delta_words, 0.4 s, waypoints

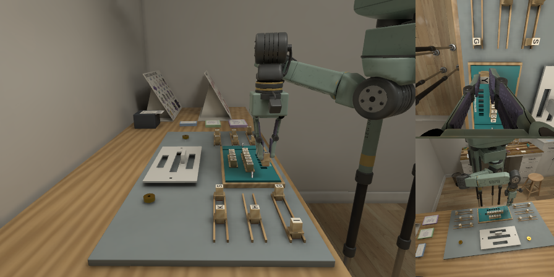R 145 227 623, 1 100 -1, -100 1 3, 17. Base. Camera 340, 0 30 95, 100 2 0

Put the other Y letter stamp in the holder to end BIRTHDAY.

R left 20 down 1 away 149 tipright 1 close 5 B500500500
